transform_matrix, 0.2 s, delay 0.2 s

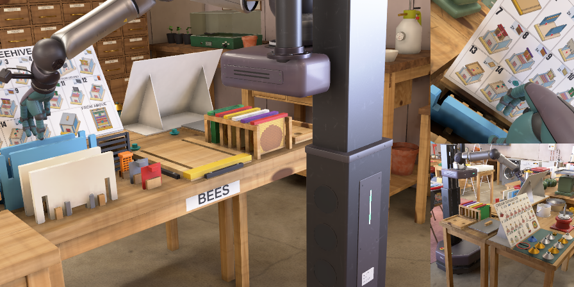R 547 460 161, 0 0 -100, 100 0 0, 40, tips 15 19 124, 24 74 125, 6 75 125, -10 41 66, -22 39 59. Base. Camera -788 969 501, 74 -62 -28, -65 -76 -5
matrix: 0.000 1.000 -0.001 0.547 1.000 0.000 0.000 0.460 0.000 -0.001 -1.000 0.161; gripper: 0.040; thumb: 0.015 0.019 0.124; index: 0.024 0.074 0.125; middle: 0.006 0.075 0.125; ring: -0.010 0.041 0.066; little: -0.022 0.039 0.059
base: 0.000 0.000 0.000

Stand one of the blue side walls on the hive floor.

matrix: 0.000 1.000 -0.001 0.549 1.000 0.000 0.000 0.458 0.000 -0.001 -1.000 0.137; gripper: 0.027; thumb: 0.015 0.026 0.124; index: 0.024 0.066 0.126; middle: 0.006 0.067 0.125; little: -0.021 0.039 0.059
